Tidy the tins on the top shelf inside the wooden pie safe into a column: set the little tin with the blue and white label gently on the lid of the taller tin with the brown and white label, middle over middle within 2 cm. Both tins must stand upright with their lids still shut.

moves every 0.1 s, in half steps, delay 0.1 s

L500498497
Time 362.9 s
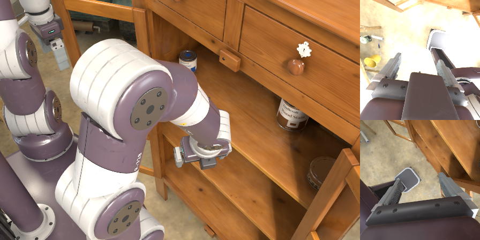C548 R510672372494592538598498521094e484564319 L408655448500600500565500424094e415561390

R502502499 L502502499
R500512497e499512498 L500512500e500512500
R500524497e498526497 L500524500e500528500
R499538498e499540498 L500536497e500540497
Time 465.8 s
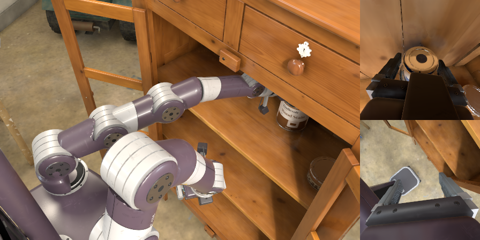C548 R510712372494592538598498521094e484604319 L601694460586538535538500407094e488664412

L461496484
L434496472
L410498463
L404498462
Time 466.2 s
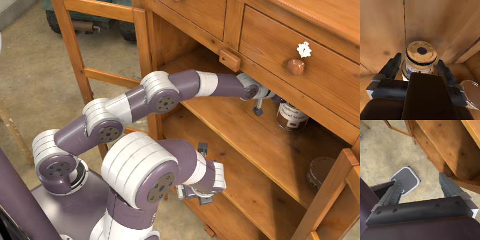C548 R510712372494592538598498521094e484604319 L594694456586537535538500407094e483650410

L414498465
L428500471
Re502500503 L443502478e466470485
L464500485
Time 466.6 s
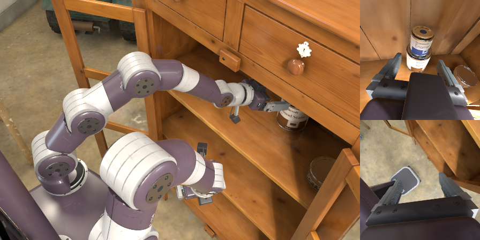C548 R510712372494592538598498521094e484604319 L576693449586537535538500407094e473633406

L484498492
hold
hold
L498498501
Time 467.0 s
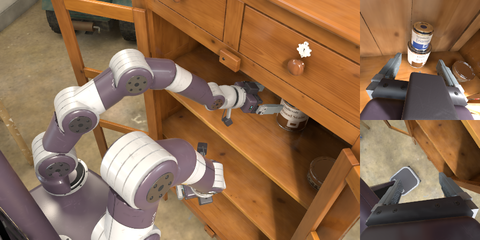C548 R510712372494592538598498521094e484604319 L571694447586537535538500407094e470631405

hold
hold
hold
hold
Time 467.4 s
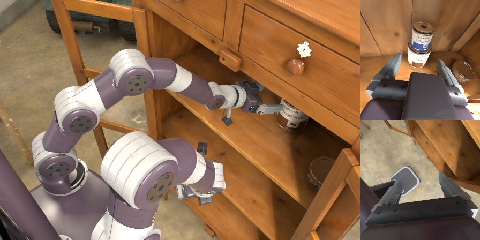C548 R510712372494592538598498521094e484604319 L571694447586538535538500407094e470631405

hold
hold
hold
hold
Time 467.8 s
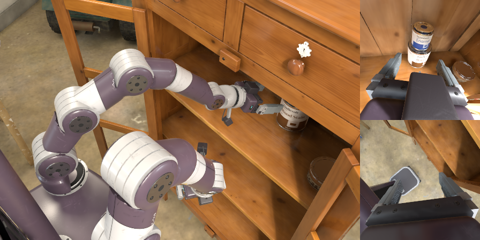C548 R510712372494592538598498521094e484604319 L571694447586538535538500407094e470631405

hold
hold
hold
hold
